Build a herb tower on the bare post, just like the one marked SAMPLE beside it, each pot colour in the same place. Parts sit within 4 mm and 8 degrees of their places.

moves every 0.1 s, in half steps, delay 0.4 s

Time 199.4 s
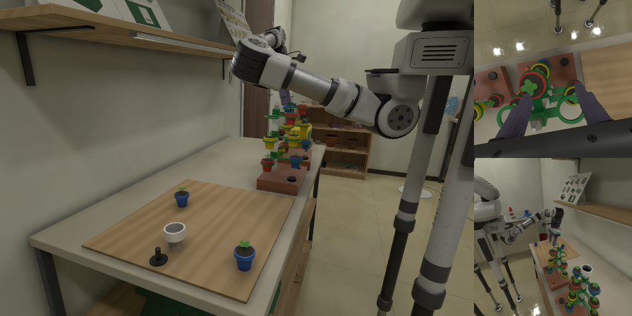C517 R546523500522597492464501407062e510490420

R452540401499496506500e536516387
R450548405501494504500e546510391
R449556408501494504500e551512398
R453560410501494504500
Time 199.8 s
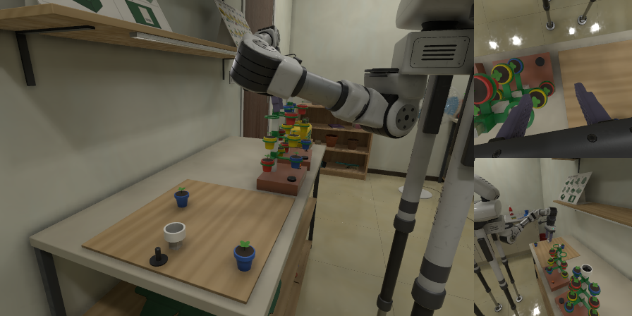C517 R536528479519598495468501405062e512493395

R456564413501496504500e553526416
R457566415499496506500e561510420
R459568414500494507500e563516426
R463568413500494507500
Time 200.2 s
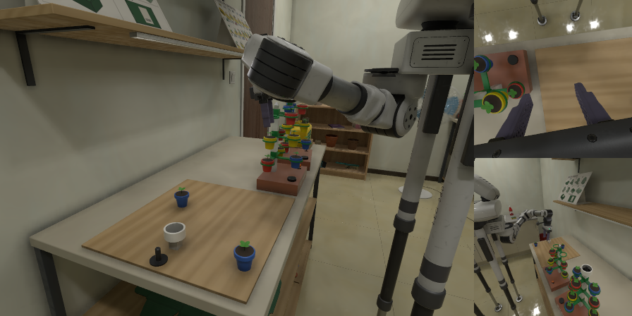C517 R526537459516599496472501404062e521495372

R466568411502494506500
R472566409501494504500
R474562405499494506500
R478558402500494507500
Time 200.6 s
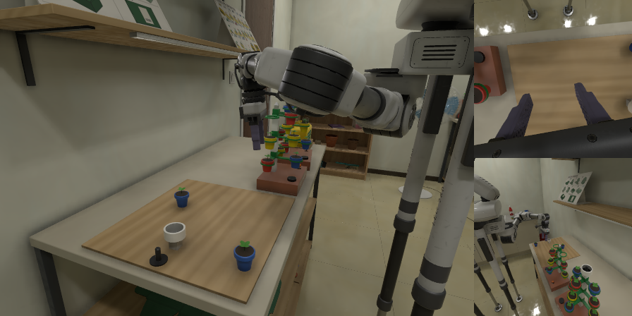C517 R518551442512599497475500403062e532500356

R481554397500494507500
R487550395499494506500
R489546394499494506500
R489544394500494507500
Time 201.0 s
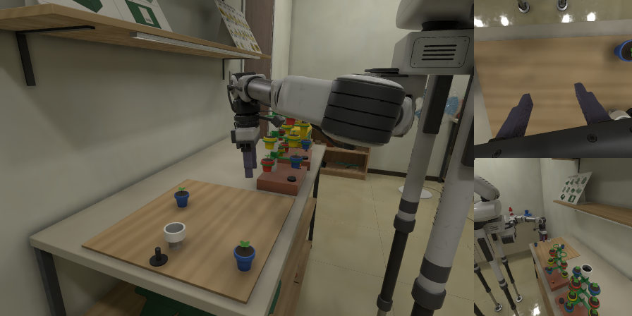C517 R511566421508600499480500402062e550512340

R490544393500494507500
R494542405499494506500
R496536424501494504500
R498524450
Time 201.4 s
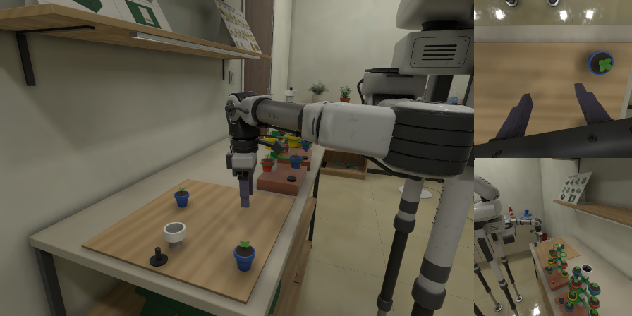C517 R508575402505600500483500401062e564517333

R499512476500498503500
hold
hold
hold
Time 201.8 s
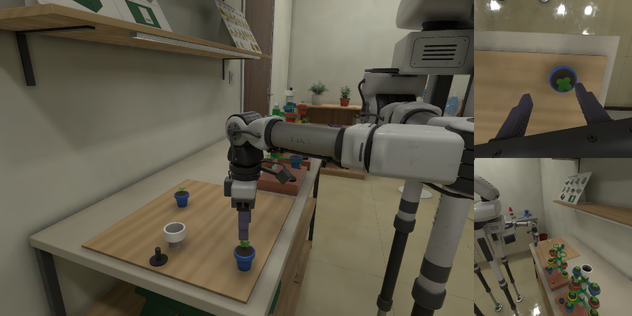C517 R506583383501600501488501401062e579522329

R498520501
R498540501
R498550501
R498546501
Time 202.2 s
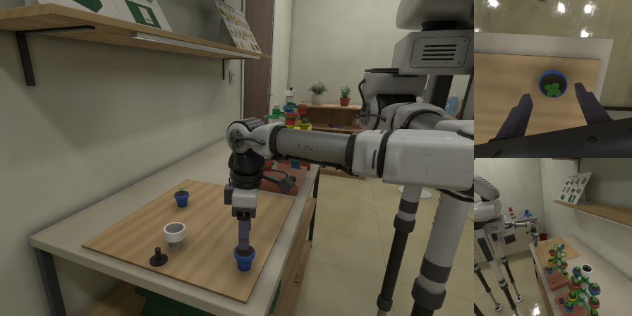C517 R506585380500600501488500401062e581522329

R500530500
hold
hold
hold
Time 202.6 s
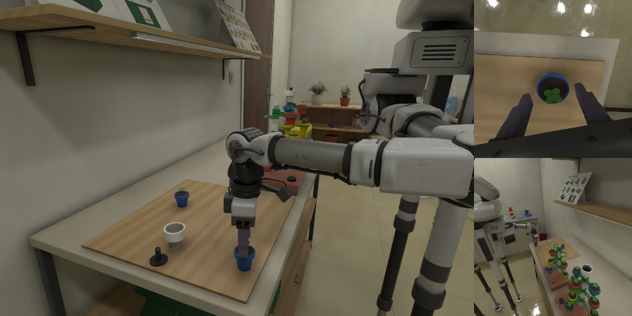C517 R506591380500600501488501401062e581525329

R500500500500500500485
hold
hold
hold
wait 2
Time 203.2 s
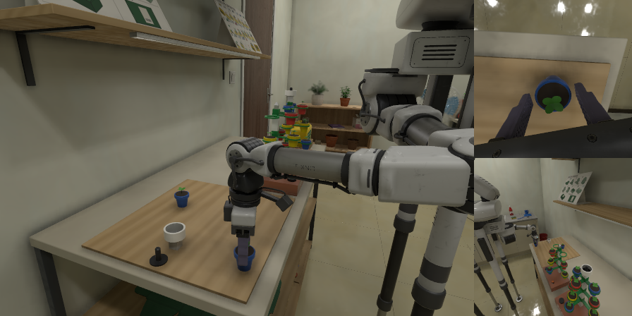C517 R506595380500600501488500401062e581527329

R501486502e498498501
R501462502e500488500
R503440518500496500500e494476499
R508428544500494500500
R511428572500492500500
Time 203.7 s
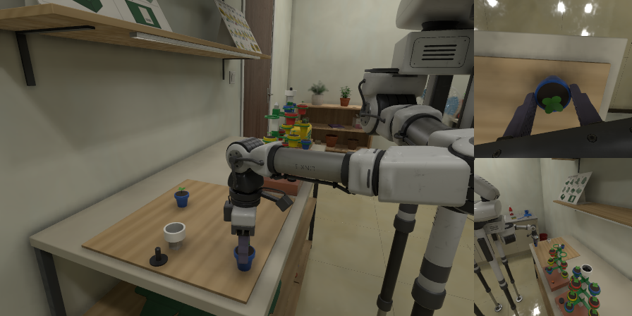C517 R506595380500600501488500401049e581527329

R513432585500490500500
R513436592500490500500
R515438594502492499500
R517440597502492499500
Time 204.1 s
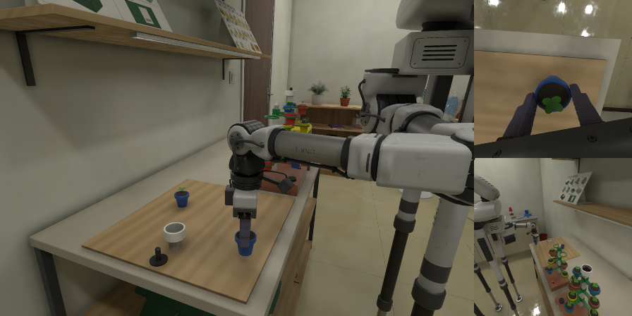C517 R507583386499600500491500400049e577521329

R517440597500492500500
R517442597500490500500
R517444597502490499500
R520444597502490499500
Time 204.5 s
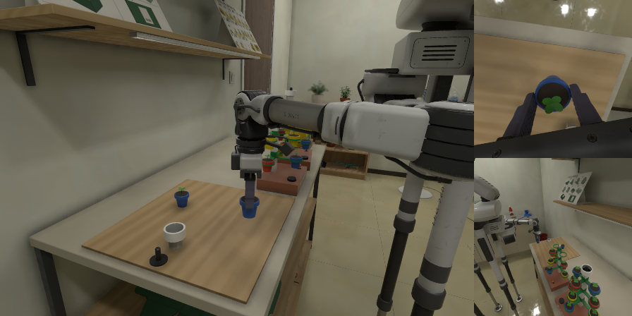C517 R510570405500600500498500400049e564513333

R521444599500490500500
R522446598500488500500
R524446597503486500500
R526446595503486500500
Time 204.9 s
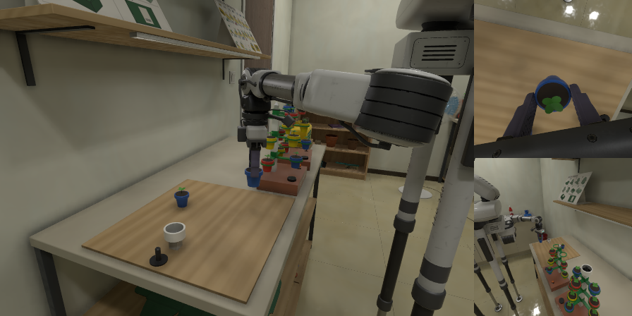C517 R514559422500600500504500400049e552506340

R527444594502486499500
R529442596500486500500e443460587
R527442594500486500500e442474593
R525442594500486500500e449474595
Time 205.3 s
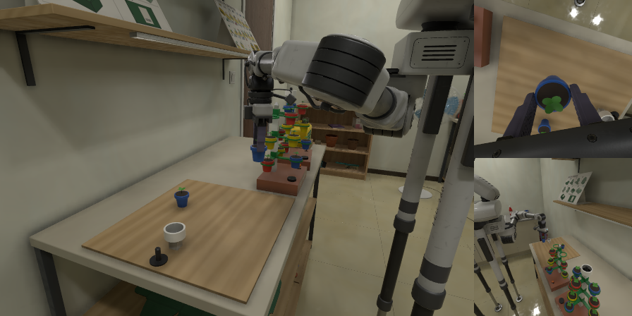C517 R518548442500600500512500401049e537496353

R525442594502488499500e452482600
R526444595502488499500e462478603
R525450598500488500500e465484608
R525460601501488502500e470488614
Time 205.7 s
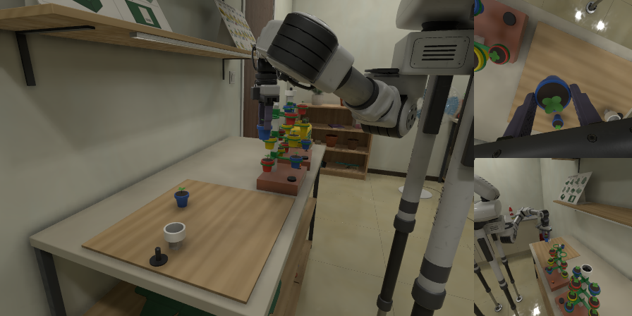C517 R524536461499600500522500402049e525487371

R526474605501490502500e479486613
R523492595500490500500e486492600
R517506577500492500500e486512585
R511512549e486524558
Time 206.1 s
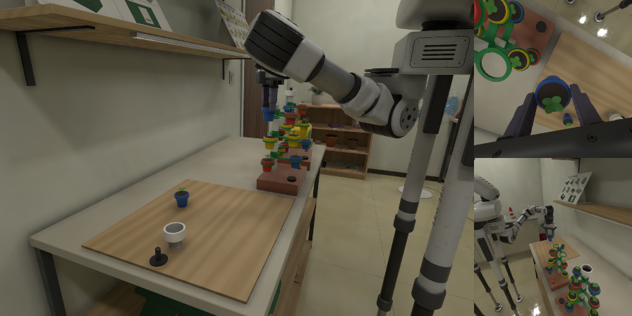C517 R529525480500600500531500405049e517482392

R505508524
hold
hold
hold
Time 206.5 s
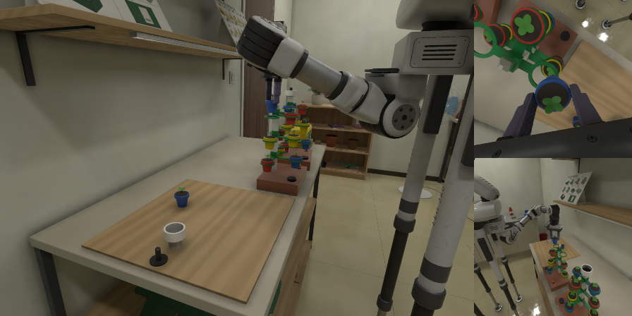C517 R534522499499600500537500407049e513482413

R500516500
R500532500501500502500
R499542498
R499540498
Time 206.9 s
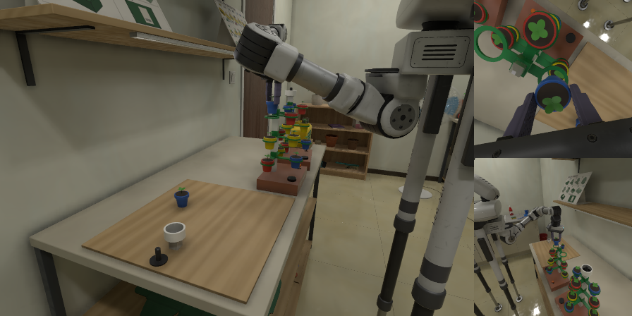C517 R534523502499600500538500407049e512484416

R502536499
R500530500
R500518500
hold
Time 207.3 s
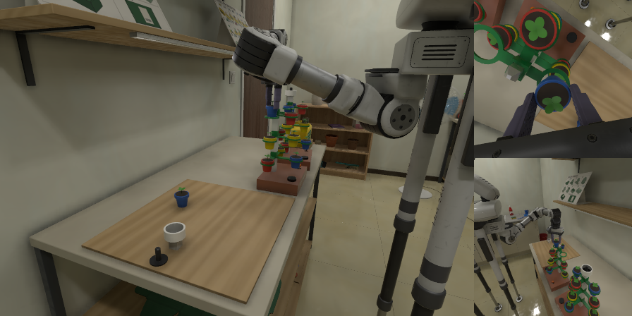C517 R534528502499600500538501407049e511486416

hold
hold
R500500500500500500513
hold
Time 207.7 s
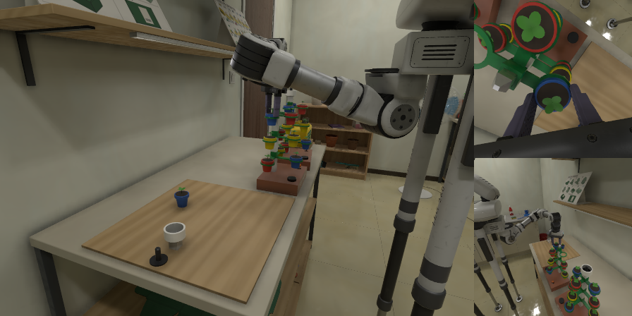C517 R534535502499600501538501407049e510488415

hold
hold
R500486500
R502462499499500498500
R491448492
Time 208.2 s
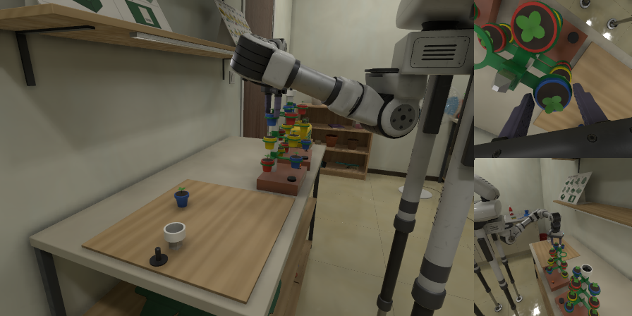C517 R534535502499600501538501407062e510488415

R473450480
R445468466
R423488453
R410506445
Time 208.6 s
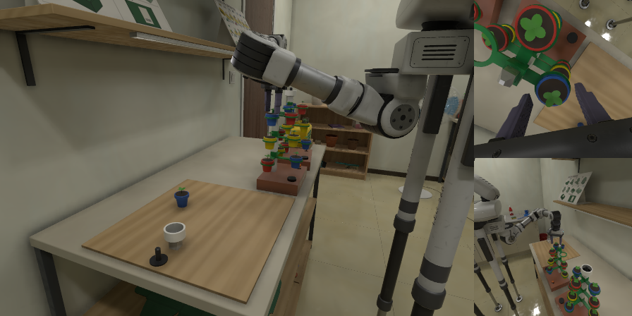C517 R535530502499600500538500407062e511487416

R406518443
R406530443
R410540445
R416554447
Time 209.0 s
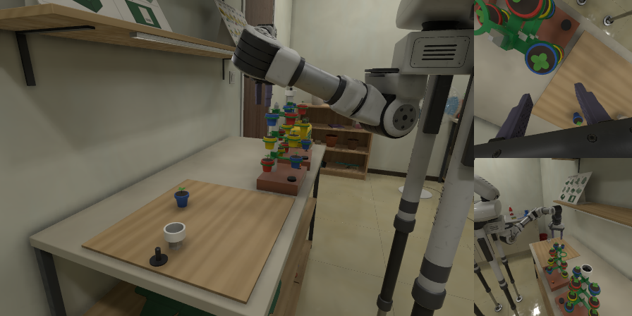C517 R523524494499600500538500407062e512487409

R426568453e508516454
R432578458e510510460
R437582462
R439588465
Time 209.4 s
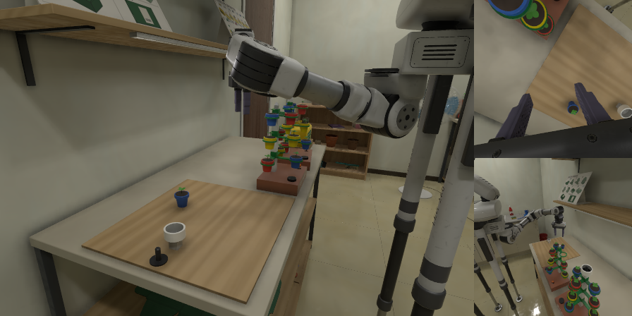C517 R504531483500600500538500407062e511494397

R438588464
R437586462500498500500
R434580462
R432578458
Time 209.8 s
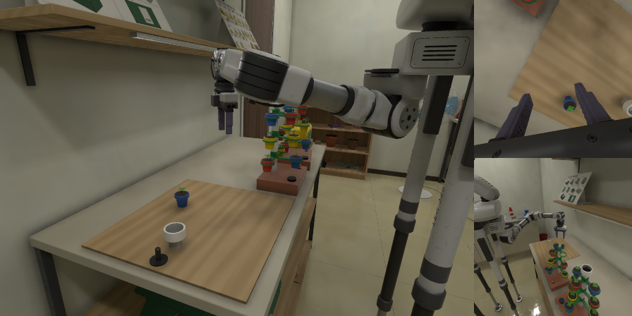C517 R488549474500600500538500407062e512501387

R428576456
R428574456
R428572456
R435562459
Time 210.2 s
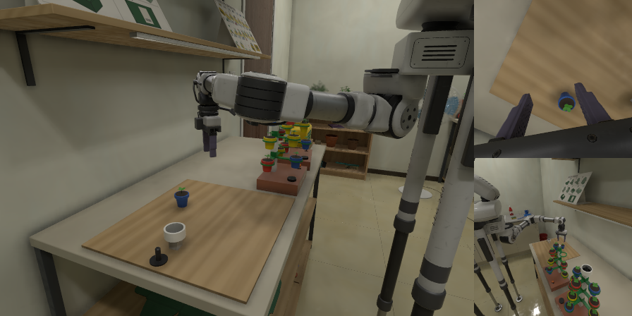C517 R477564467500600500538500408062e512508384

R446548468
R465530479
R483514490
hold
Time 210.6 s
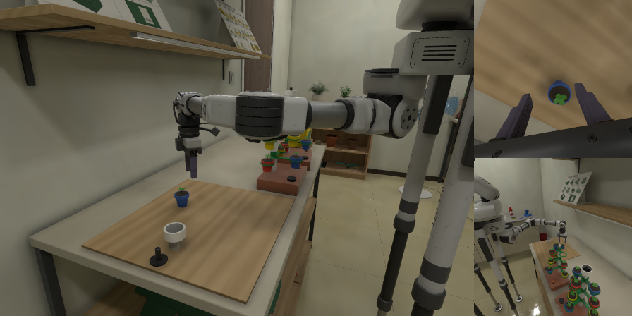C517 R462579458500600500538500408062e512516383

hold
hold
R500520500
R498540501
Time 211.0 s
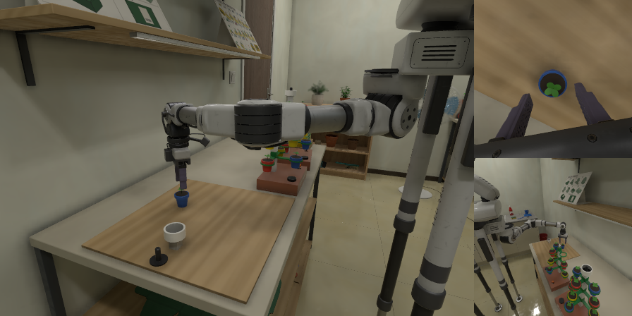C517 R456585455500600500538500408062e512520383

R500552503
R500548503
R502530499
hold
R500500500
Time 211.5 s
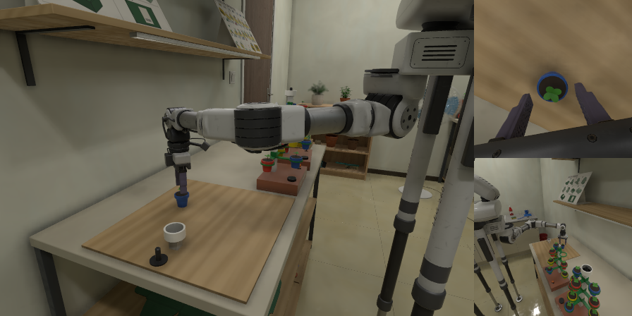C517 R456590455500600500538500408062e511522383

hold
R500500500500500500485
hold
hold
hold
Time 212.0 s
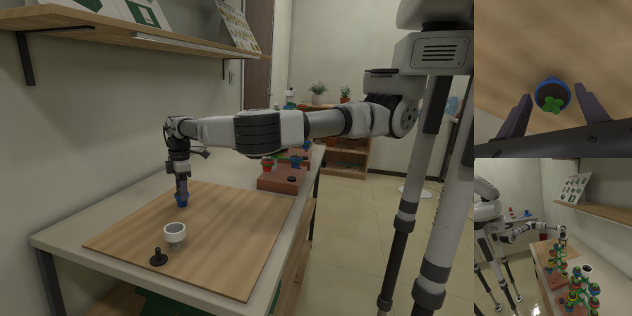C517 R456595455500600500538501408062e511525384

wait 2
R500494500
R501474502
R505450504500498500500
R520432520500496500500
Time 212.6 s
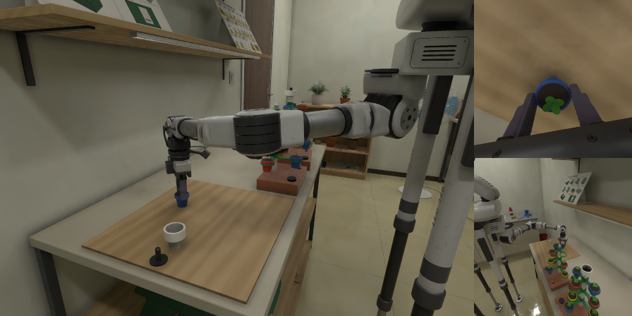C517 R456595455500600500538500408049e511525384

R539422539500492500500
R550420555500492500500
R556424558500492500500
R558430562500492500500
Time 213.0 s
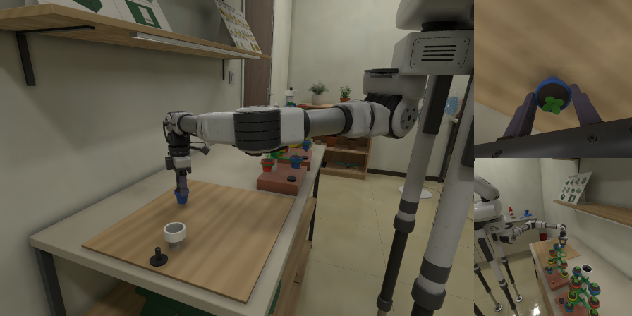C517 R456590455500600500539501408049e511523383

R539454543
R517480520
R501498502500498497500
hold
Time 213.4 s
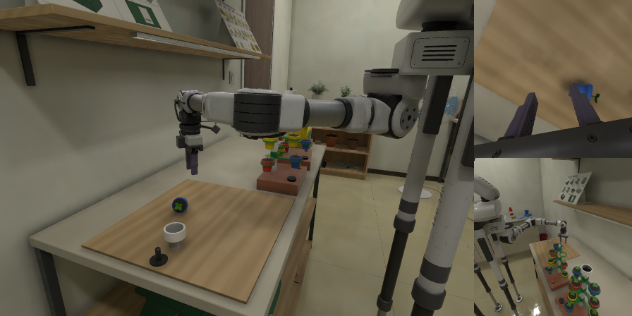C517 R465574464499600500544501410047e511514385

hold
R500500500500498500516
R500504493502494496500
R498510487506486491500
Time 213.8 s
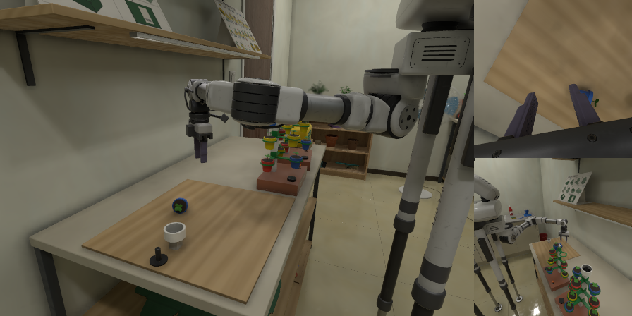C517 R471568470500600500546500411047e510511388

R496516478511478484500
R495520474513474480500
R494522472515472479500
R494522475516470481500
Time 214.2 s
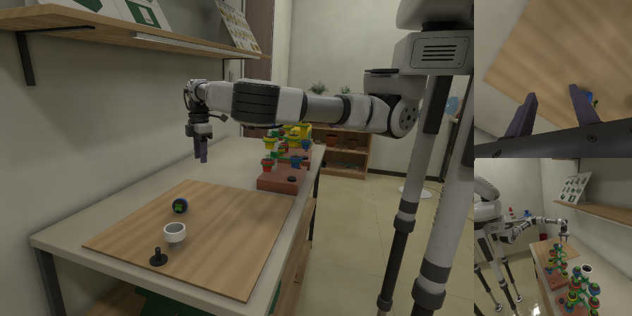C517 R471568470501600501548500412051e510511388

R494520475517470483500
R495518476517470483500
R493518478518470484500
R492516479519470486500
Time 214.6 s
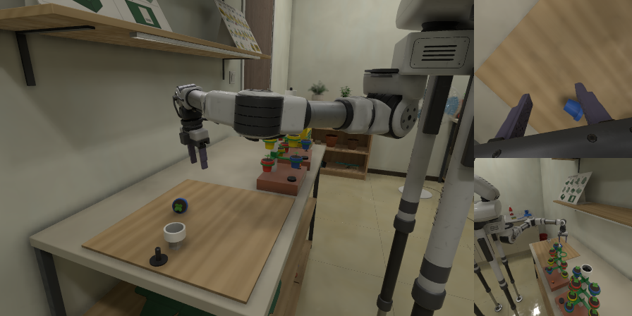C517 R470572465512599510562500422063e512517383

R492516479519470486500
R491518477520470487500
R488520474522470489500
R486520471522470489500
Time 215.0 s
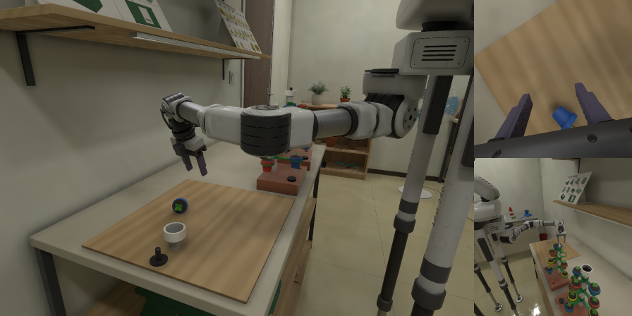C517 R468576460520595525577500437063e515524376

R483520470523472491500
R481522467523472491500
R480524463522470493500
R479526461524470495500
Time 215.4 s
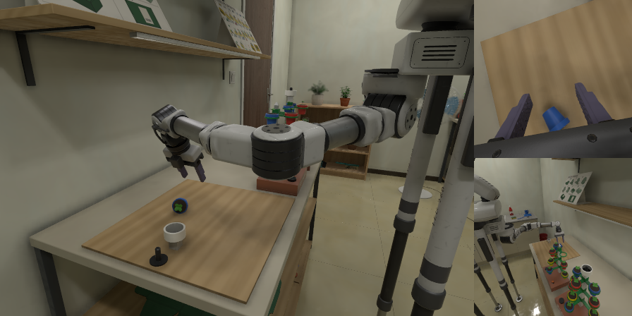C517 R466579455521588543589501455063e520532368

R479528461524470495500
R477528462522472496500
R478526467519476499500
R484522475514482499500
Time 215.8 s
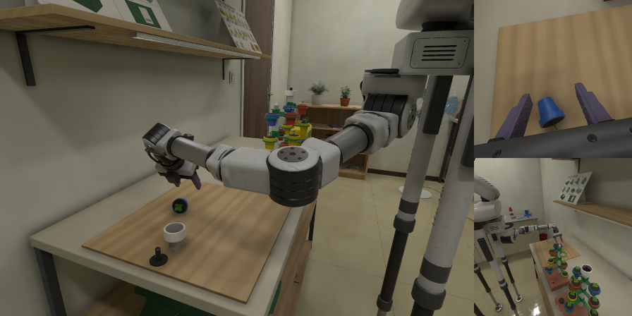C517 R462584448515577563597500477063e530545360

R490512487
R496504495503496500500
hold
hold
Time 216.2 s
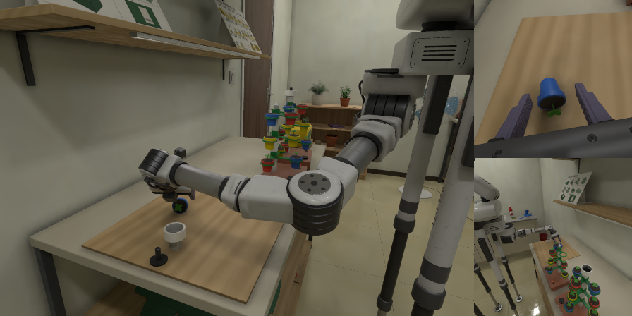C517 R458589441505567574600500493063e536552357

R500514507
R501528512502500499500
R501538514503500500500
R500534510503500500500
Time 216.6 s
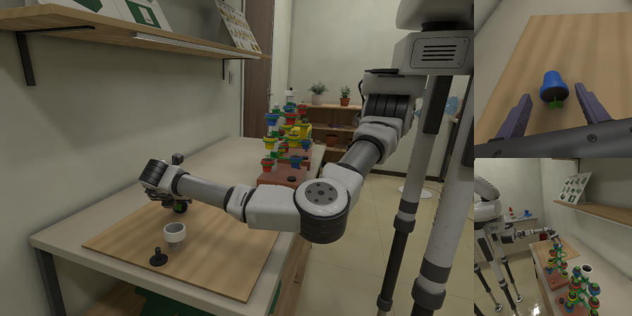C517 R457591439501564577600500498063e538554356

R500522507
hold
hold
hold
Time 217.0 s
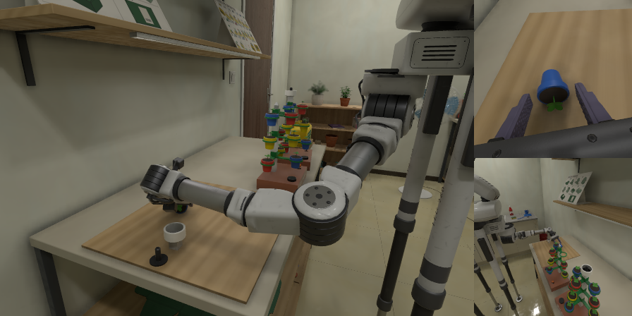C517 R457595441501563577600500498063e538557358

R499500498500500500482
hold
hold
hold
hold
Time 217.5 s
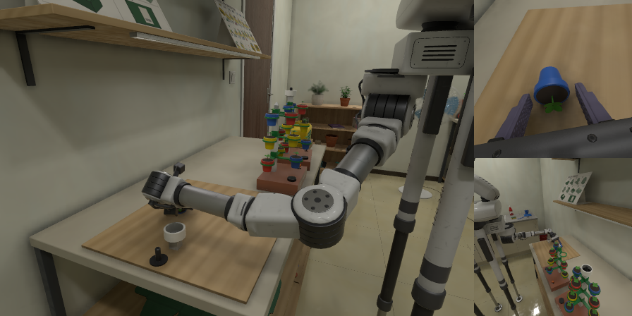C517 R457598442501563578600500498063e538559359

hold
R501486502
R502462503497500500500
R515440514493506500500
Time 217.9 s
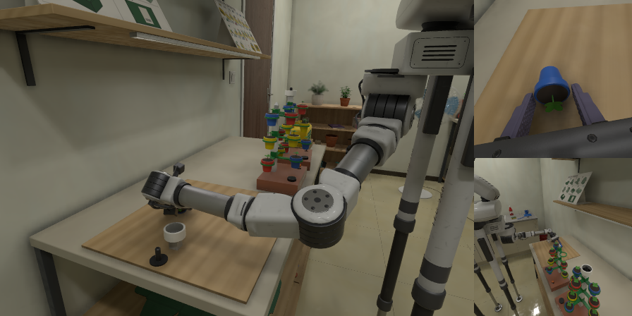C517 R457598442501563578600500498049e538559359

R534432532483514500500
R554434552477520502500
R562438564472522503500
R564440567474522505500
